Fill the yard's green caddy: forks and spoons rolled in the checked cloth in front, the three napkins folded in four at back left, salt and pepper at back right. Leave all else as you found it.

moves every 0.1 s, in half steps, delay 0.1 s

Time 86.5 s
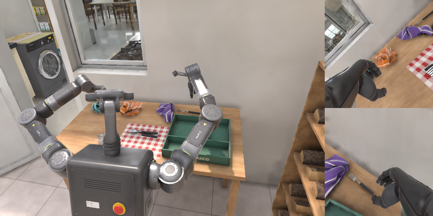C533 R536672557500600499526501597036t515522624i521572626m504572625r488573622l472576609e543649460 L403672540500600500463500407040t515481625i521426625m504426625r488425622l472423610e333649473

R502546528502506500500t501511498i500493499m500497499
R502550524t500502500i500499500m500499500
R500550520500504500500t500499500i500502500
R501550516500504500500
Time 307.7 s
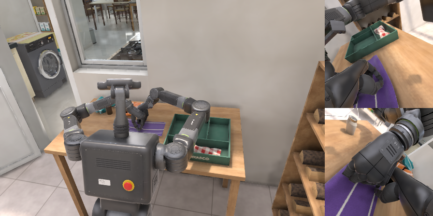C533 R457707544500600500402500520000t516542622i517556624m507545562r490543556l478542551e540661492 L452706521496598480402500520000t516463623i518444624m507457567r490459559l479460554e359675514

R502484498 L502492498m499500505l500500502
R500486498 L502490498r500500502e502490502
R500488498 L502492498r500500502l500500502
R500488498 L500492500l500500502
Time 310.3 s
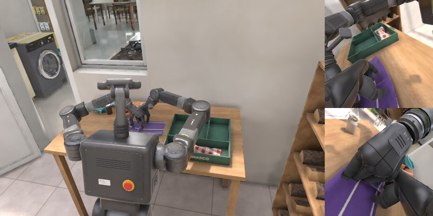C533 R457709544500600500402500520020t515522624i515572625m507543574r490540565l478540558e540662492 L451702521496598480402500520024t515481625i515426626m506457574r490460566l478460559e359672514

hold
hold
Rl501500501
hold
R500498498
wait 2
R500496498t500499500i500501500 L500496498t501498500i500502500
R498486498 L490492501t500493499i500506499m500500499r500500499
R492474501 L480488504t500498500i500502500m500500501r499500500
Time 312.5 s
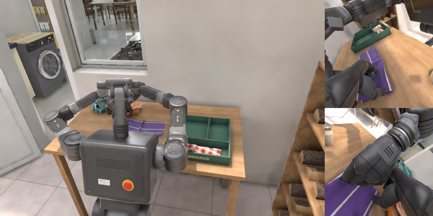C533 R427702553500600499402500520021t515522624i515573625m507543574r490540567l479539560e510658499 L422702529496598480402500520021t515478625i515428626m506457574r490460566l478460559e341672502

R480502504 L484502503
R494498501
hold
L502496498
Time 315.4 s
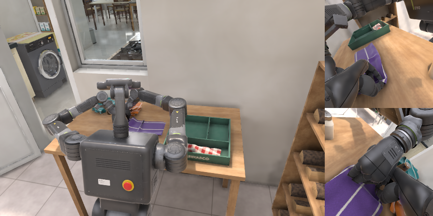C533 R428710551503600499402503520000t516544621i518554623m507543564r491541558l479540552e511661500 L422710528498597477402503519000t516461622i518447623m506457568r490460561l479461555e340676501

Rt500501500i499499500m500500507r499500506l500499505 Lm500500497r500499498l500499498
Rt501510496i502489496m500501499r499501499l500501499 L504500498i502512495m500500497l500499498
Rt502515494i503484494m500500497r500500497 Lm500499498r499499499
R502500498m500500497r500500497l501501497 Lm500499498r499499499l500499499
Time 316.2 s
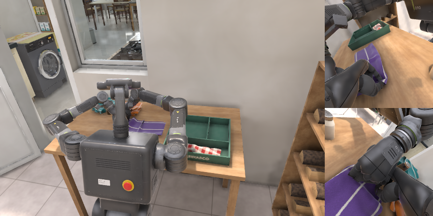C533 R429709550503600499402503520000t515542623i517554624m506543572r490540564l479540557e512661499 L423710528498597477402503519000t515461623i517448623m506455563r490459557l478458551e340676501

Rt502516494i503486494m500500497r500500497l501500497 Lt502485494r500498499
Rr500500497l501500497 Li503514494
R502500496i502486494m500500497r500500497l501500498 L502500498
Rm500500497r500500497l500500498
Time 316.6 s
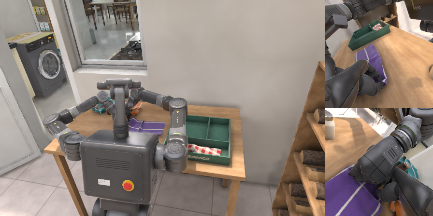C533 R429710550503600499402503520000t516544622i518553624m506543570r490540562l479539556e512661499 L423710528498597477402503519000t516461623i519448624m506455563r490457556l478458551e340676501

Rm500500497l500500498
R502500498m500500497r500501497l500500498
Rm500500497r500501497l500501498 Lt500485495
Rm500500497l500501498
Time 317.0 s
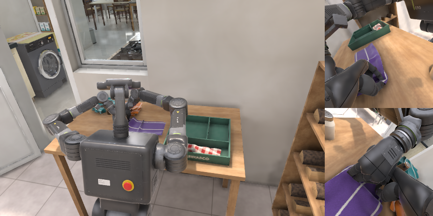C533 R429710550503600499402503520000t515544622i517553624m506544567r490540559l479540554e512661499 L423710528498597477402503519000t517461623i521449624m506455563r490457556l478458551e340676501

Rr500501498
Rm500501498l500501499 Lt501484494
Rr499501499l500501499 Li499514494
Rm500501499r499501499
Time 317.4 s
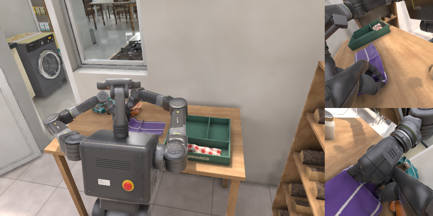C533 R429710550503600499402503520000t515544622i517553624m506544563r490542556l478541552e512661499 L423710528498597477402503519000t517460623i521449624m506455563r490457556l478458551e340676501

hold
L502500498t500485494i494510495
Rr500501500 L502498498
R500494496 L498492498i495511495
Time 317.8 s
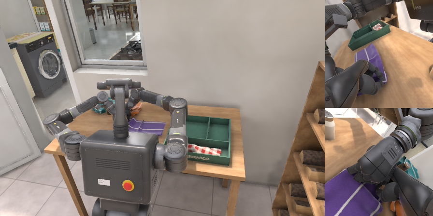C533 R429709550503600499402503520000t515544622i517553624m506545563r490543556l478542551e512661499 L423710528498597477402503519000t514458623i520450624m506455563r490457556l478458551e340676501

R496488496 L494488499t503485494i500513493
R492486497t502514494 L490488499i501514493
R488490495 L488490497
R484492495 L484494497
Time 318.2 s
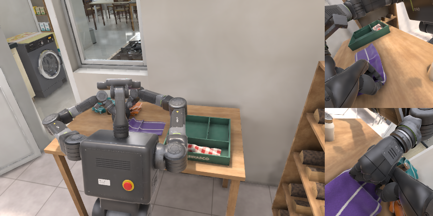C533 R428708550503600499402503520000t515544622i517553624m506545563r490543556l478542551e511660500 L421708528498597476402503520000t513458622i520450624m506455563r490457556l478458551e339676501

R480494496t500499502i500500502m500499511r500497510l501497509 L480496496
R478494496 L478496496
R477496494i500498501 L480496496
R482496496t501504499i501494498l500500502 L482496498e491492493
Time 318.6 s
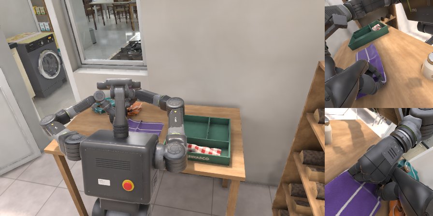C533 R424708550503600499402503520000t514542625i516555626m506544573r490540565l479539559e507660500 L417708527498597476402503519000t514458623i521450624m506455563r490457556l478458551e337676498

R486496495t502513496i502486495m500500498r500501498l500501498 L488496497
Rt503520492i504480491m500500497r500500497l501500497 L494496499
Rt503521491i504480491m500500497r500500497l501501497
Ri504480491m500500497r500500497l501501497
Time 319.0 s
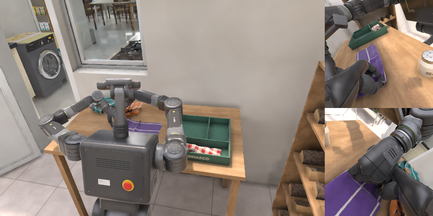C533 R422708549503600499402503520000t514543624i516552626m506544571r490540563l479539557e506660500 L415708527498597477402503519000t514458623i521450624m506455563r490457556l478458551e336674497

R502494498500500500500t503518492i504481492l500500498 L502498498500500500500t503486495i499513494
R502484500t502507496i502491496m500499500r500500501l501500501 L500496498t502493498i498508497m500501504r500501502l500500502
R502474502t502493500i500505499m500500504l500500502 L496496498t500504501i493494501m500500507r500502506l501503505
R502464504t501486500i498512500m500500505r500500504l500500503 L494496499t502511502i491487502m500501509r500503509l500502506
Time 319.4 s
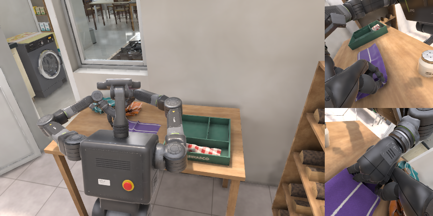C533 R422706550503600498402503520000t514542624i517553625m506543571r490540563l479540557e505659500 L415707527498597477402503519000t510456622i520451624m506455566r490458558l478459553e335674497

R502460504r500500502 L494496501t505512503m500500506l500501504
R502462504i499508501r500500502l500500502 L494496501t504512502i496488501m500501505r500501505l500500502
R506470501l500500501 L492496501t501505501i499495501l501500502
R516482499502500500500t500494501i500506500r500500501 L492496499t500506500i500494500
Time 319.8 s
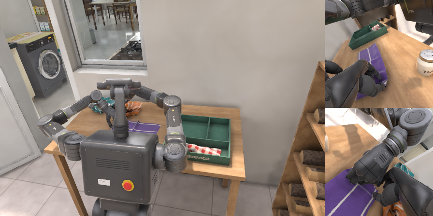C533 R422699551503600499402503520009t515530624i515564626m507544574r490540565l479539559e504656499 L413707528498597476402503519008t516470625i515437626m506456574r490460566l478460557e335674496

R526488496504500500500t500489501i499511500 L494496499t499502500i500498500l500500502
R538490493506500499500t500484500i499516500 L496496498t499505500i500494500
R544488492506500501500t500484500i500516500e548490494 L496492500t500502500i500498500
R549488490508500501500 L498484498502500500500t500507500i500493500
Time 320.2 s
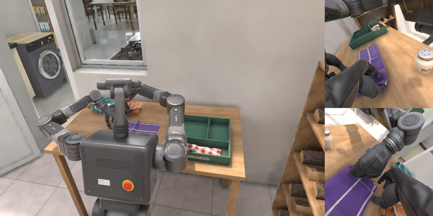C533 R428697550503600502402502520032t515514625i515580626m507544574r490540566l479539559e511655499 L412707528498597476402503519014t515474625i515432626m506456574r490460566l478460559e334674496

R555488489508500499500t500495500 L504474496t500511500i500489500
R557486489508500499500 L511466491504500500500t500516500i500484500
R557484489508500499500 L523462488504500502500t500514500i500486500
R557486489508500501500 L535464485504500502500
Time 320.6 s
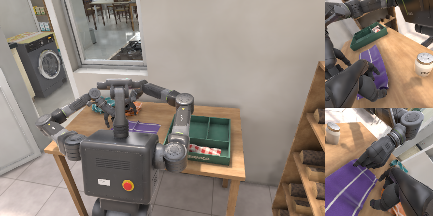C533 R438695549503600508402501521039t515510625i515584626m506544574r490540566l479539559e523653497 L413701527498598479402502519037t515489625i515417626m506456574r490460566l478460559e335672496

R555488489506498499500 L545470482504500500500
R551488492506498499500e545494484 L552476480506500499500
R544488492506500499500 L556482479506500499500e524492524
R536490493506500499500 L560490477506500499500e528492526
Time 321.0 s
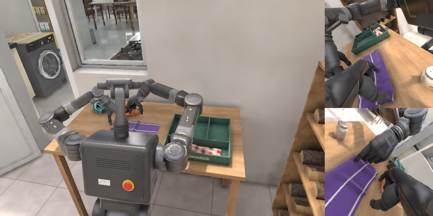C533 R448693548503599512402500520039t515510625i515584626m506544574r490540566l479539559e533652493 L423697524498598482402501520042t515493625i515414626m506456574r490460566l478460559e339671500

R528492494 L562496479506500499500e530494526
L562504477506500499500
L560508479506502499500
L557510481506500499500
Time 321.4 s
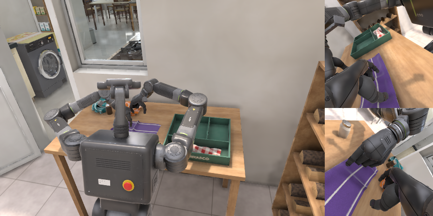C533 R451692547503599514402500520039t515510625i515584626m506544574r490540566l479539559e536651492 L433697521498599485402501520042t515493625i515414626m506456574r490460566l478460559e343670504

L553514484506500499500
L545518484
L535520487504500500500
L525520490504500500500
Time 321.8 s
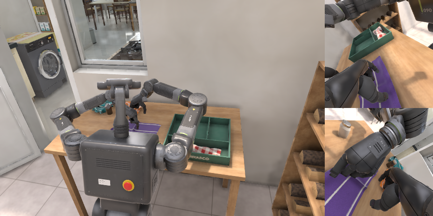C533 R451692547503599513402500520039t515510625i515584626m506544574r490540566l479539559e536651492 L442700518498599488402500520042t515493625i515414626m506456574r490460566l478460559e349671508

L517516493504500500500
L510510495
hold
hold
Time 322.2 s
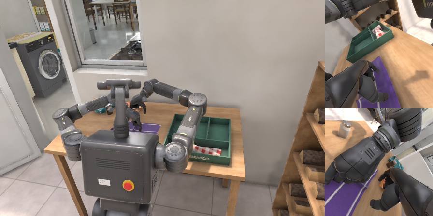C533 R451692547503599513402500520039t515510625i515584626m506544574r490540566l479539559e535651492 L445704517498599490402500520042t515493625i515414626m506456574r490460566l478460559e351673510

hold
L496502496
L492508495
L487514493
L488514495
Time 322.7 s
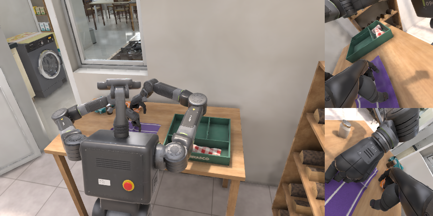C533 R451692547503599513402500520039t515510625i515584626m506544574r490540566l479539559e535651492 L444705517498599490402500520042t515493625i515414626m506456574r490460566l478460559e349674509

L492514497
L498514498e496500498
L502514498
L502512498
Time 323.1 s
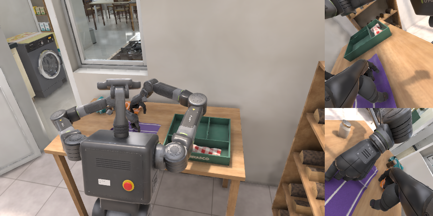C533 R451693547503599513402500520039t515510625i515584626m506544574r490540566l479539559e536652492 L443709517498599490402500520042t515493625i515414626m506456574r490460566l478460559e348674508

L502508498t500498500i500503500
Lt500493500i500507500m500500497r500500498l501500498
L500502498t500490500i500510500r500500497
Li500507500m500500497l501499497
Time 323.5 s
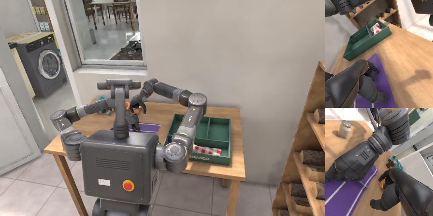C533 R451692547503599514402500520039t515510625i515584626m506544574r490540566l479539559e536651492 L443709517498599490402500520037t515490625i515419626m506456572r490460565l479460558e348674508

Lt501488499i501510499m500500497r500500497
Li500507499m500500497r500500497l500500498
Lt500494499i500504499m500500498r500500498
Lt500501500i500497500m500500502r500500501l501501501
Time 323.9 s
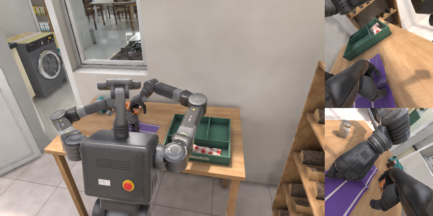C533 R451692547503599513402500520039t515510625i515584626m506544574r490540566l479539559e536652492 L443709517498599490402500520023t516481624i516428625m506456569r490460562l479460555e348675508

Lt499506501i499492501m500500505r500499504l500501503
Lt499508501i499492501m500500505l500502503
Lt499508500i499493500r500500502l500500502
R502498498 Lt500507500i500495500r500500501l500500502
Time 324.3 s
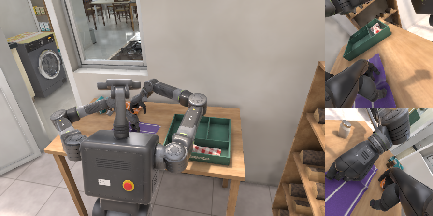C533 R451692547503599513402500520039t515510625i515584626m506544574r490540566l479539559e536651492 L443709517498599490402500520030t515484625i515421626m506456574r490460565l479462558e348675508

Lt500506500i500496500
Li500497500
Lt500496500i500502500
Lt501488499i501511499m500500498r500500499l500499498
Lt501480497i501518498m500500497r500500497l501500497
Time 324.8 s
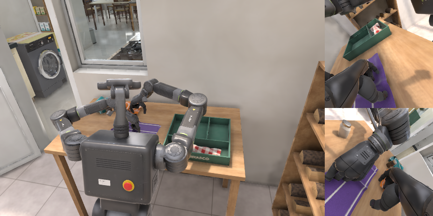C533 R451692547503599513402500520039t515510625i515584626m506544574r490540566l479539559e536652492 L443709517498599490402500520037t515489624i515417625m506456574r490460566l479461560e348675508

Lt501478496i502520497m500500497l501500497
Lt501483497i502515497m500500497r500500497l501499497
Lt500493499i500506499m500500497r500500497l501500497
Lt500500501i500500501l500500498
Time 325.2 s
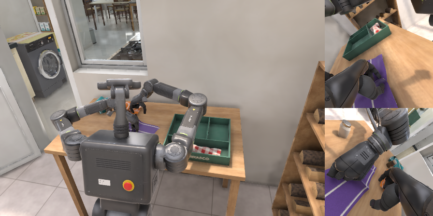C533 R451692547503599513402500520039t515510625i515584626m506544574r490540566l479539559e536652492 L443710517498599490402500520004t516466621i517438623m506456570r491460563l479461556e348675508

Lt499505502i499495502m500501500r499500500l501500500
Lt499511502i499491502m500500502r500500502l500500502
L502498498t499514502i498488502r500500502
Lt499513502i498489502m500500502r500500502l500500503
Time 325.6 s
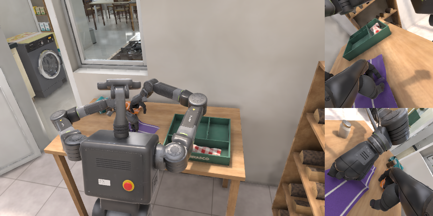C533 R451692547503599513402500520039t515510625i515584626m506544574r490540566l479539559e536651492 L443710517498599490402500520007t516468623i516436624m506457569r490460562l479460555e348675508

Lt500510501i499491501m500500502r500500502l500500503
Lt500507501i499493501m500500502l500500502
Lt500505500i499494500m500500502r500500502l500500502
Lt500499500i500500501m500500502
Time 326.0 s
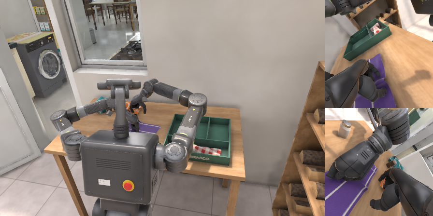C533 R451692547503599513402500520039t515510625i515584626m506544574r490540566l479539559e536651492 L443709517498599490402500520024t515481624i515426625m506457572r490460564l479461559e348675508

Lt501491499i501507499l500501500
Lt501483497i502515497m500500498r500499498l500500497
Lt501478495i502521494m500500497r500500497l501500497
Lt501483496i502516496m500500497
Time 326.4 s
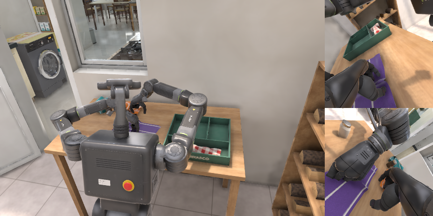C533 R451692547503599513402500520039t515510625i515584626m506544574r490540566l479539559e536652492 L443709517498599490402500520015t516474623i516431625m507457573r490460565l479461559e348675508

Lt501489498i501509498m500500497r500500497l501499498
Lt500494499i500505500m500500497l500500498
Lt500496500i500504500m500500497r499500497l500500498
Li500503500m500500497r499500497l500500498
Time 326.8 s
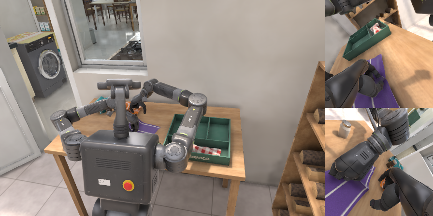C533 R451692547503599513402500520039t515510625i515584626m506544574r490540566l479539559e536651492 L443710517498599490402500520000t516460621i517445622m507457568r491460561l479460555e348675508

Lt500497500m500500497l500499498
Lm500500497r500499497l500499498
Ll500499498
Lt500495499i500505499m500499498
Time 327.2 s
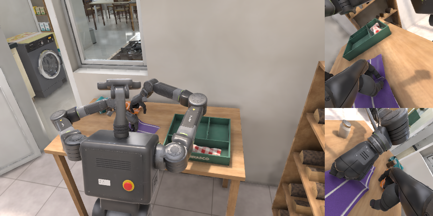C533 R451692547503599513402500520039t515510625i515584626m506544574r490540566l479539559e536651492 L443710517498599490402500520000t516461622i516445623m507457565r490459558l478460553e348675508

Lt501489496i502511496r500499499l500499499
Lt501487495i502512495m500499499
Li502513495r500498499
Lt501487495
hold
Lt501486495
hold
hold
Li502514495
hold
Lt501485494
hold
Li503514494
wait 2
R499500492t500505500i500496500 L502496498496500500500
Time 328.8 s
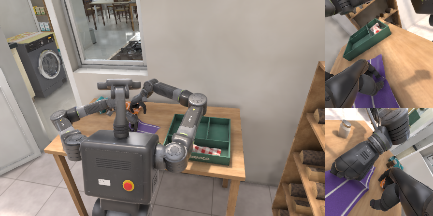C533 R451692547503599513402500520039t515510625i515584626m506544574r490540566l479539559e536651492 L443709517498599490402500520000t516460623i518445624m507455563r490457556l478458551e348675508

R495504486 L502492500492500503500
R493508483i500496500 L502486502488500503500
R492510479t500503500i500497500 L502482504486500503500
R492510479t501509499i501491499m500500498r500500498l500500498 L502480504484500503500
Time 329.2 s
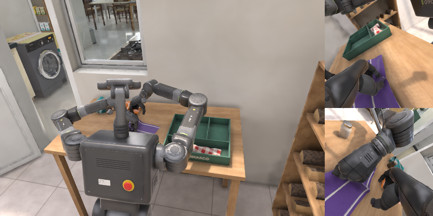C533 R450693546503599514402500520033t515514625i515581626m506544574r490540566l479539559e536652492 L443708517497599485402500520000t516460623i518445624m507455563r490457556l478458551e349675508

R493508483t500501500i500497500m499500500r500500501l501500500 L502478504482500504500
R495508482t500498500i499502500r500500501l500500501 L502478504482500504500
R494508478i499505500m500500501 L502480504482500504500
R496514474t500497500 L502484502486500503500
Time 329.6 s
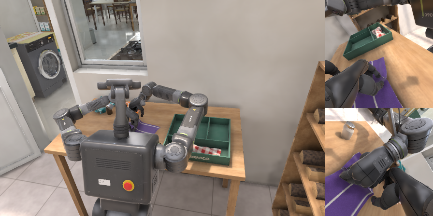C533 R449696543503599514402500520028t515517624i515577625m506544574r490540566l479539559e537652492 L443705518495596474402500520000t516460623i518445624m507455563r490457556l478458551e352674510

R491520467 L502484504488500503500
R487530459
R484540455
R484548455i502499501e502506500 L505486516
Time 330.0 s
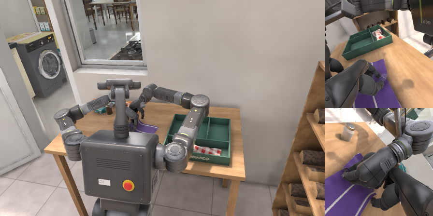C533 R449697540501599511403498523032t515514624i513580625m506544574r490540566l478539560e539653491 L443704516495595468402501519000t516460623i518445624m507455563r490457556l478458551e352675510

R486554457i503499501e500506500
R488556459i503498501e498506502
R502498498500500500500i503497500e500502500 L502498498500500500500
R502494500i503497500 L502496500
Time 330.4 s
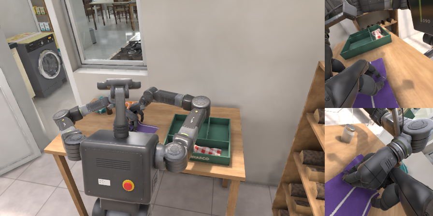C533 R448701538497600508404495526033t515514624i514581626m506544574r490540566l478539560e540656491 L442706514495594467402502519000t516460623i518445624m507455563r490457556l479458551e350676509

Ri503497500
R499502494512496495500i500499500
Ri499501500
Ri498501500
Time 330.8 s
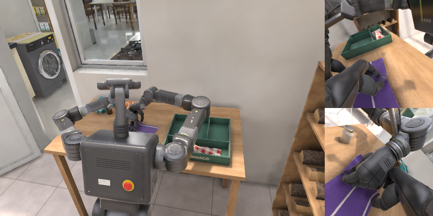C533 R448700538497600507404495527032t515514624i517578626m506544574r490540566l478539560e540655491 L442706514496595468402502518000t516460623i518445624m507455563r490457556l478458551e350676509

R500498496500496498500 L500496498502502502500
R500496496494494499500i499501500 L502494498508502499500
R498498496488492499500 L502492496518502498500
R498498496482492498500 L502490496524502498500
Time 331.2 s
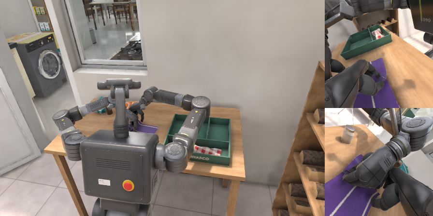C533 R448700538497600506403496525032t515514624i515579625m506544574r490540566l478539560e539655491 L442706515496595470402502519000t516460623i518445624m507455563r490457556l478458551e350675509

R498498496482492498500 L500490496530502495500
R500494498484492499500 L500490496532502495500
R500498496488494499500 L499490494534502495500
R499500492 L501490494534500495500
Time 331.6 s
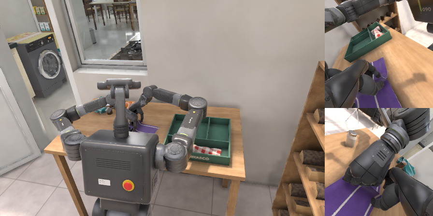C533 R447700537498600493402500519032t515514624i514580625m506544574r490540566l478539560e535658493 L442704515498600490402500520000t516460623i518445624m507455563r490457556l478458551e347673507

R497506486 L501490494532500493500
R498510482 L502492496530502493500
R498514482 L500492496528502496500e485488489
R499516484 L502494496522500496500
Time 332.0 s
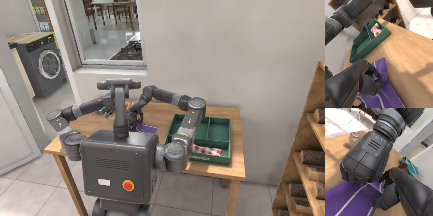C533 R447702535499600492402501519032t515514624i514580625m506544574r490540566l478539560e535659493 L442703515502600509402500521000t516460623i518445624m507455563r490457556l478458551e345672505

R499518486 L502494498514500497500
R499520488
R499518492 L500498498502500500500
R499516494
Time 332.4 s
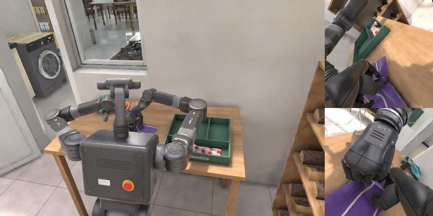C533 R446705533499600492402501519032t515514624i514580625m506544574r490540566l478539560e536660493 L442702516504598519402500521000t516460623i518445624m507455563r490457556l478458551e343670504

R502508496
R502502498
hold
hold
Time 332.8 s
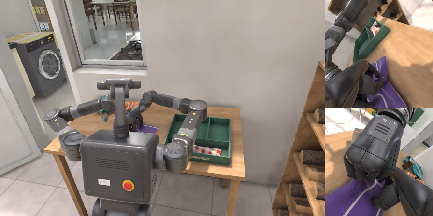C533 R446708533499600492402500519032t515514624i514580625m506544574r490540566l478539560e536662493 L442702515504598519402500521000t516460623i518445624m507455563r490457556l478458551e343670504

hold
hold
hold
L502498500
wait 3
R502502498
R504506498t500503500i500497500
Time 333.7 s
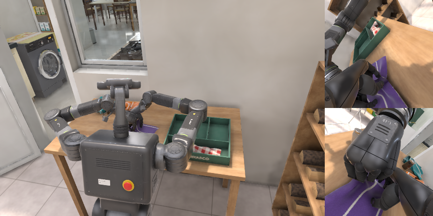C533 R446708533499600492402500519032t515514624i514580625m506544574r490540566l478539560e536662493 L442702516504598519402500521000t516460623i518445624m507455563r490457556l478458551e343670504

R504506498t501506500i501494500r500500499l501500499
Rt501513498i502487498m500500497r500500497l501500498
Rt501520496i502481496l501500497
Rt500515497i501486497m500500497r500500497
